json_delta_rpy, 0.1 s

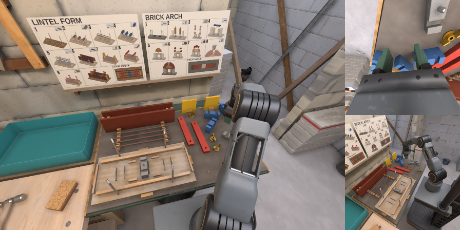R 514 -294 96, 0 -1 -100, -61 79 0, 52. Base. Head -12 44. Camera 20 149 677, 70 -15 -69, -21 -98 0

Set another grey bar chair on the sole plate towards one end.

{"arm": {"position": {"x": -5.4, "y": 3.1, "z": 5.5}}}
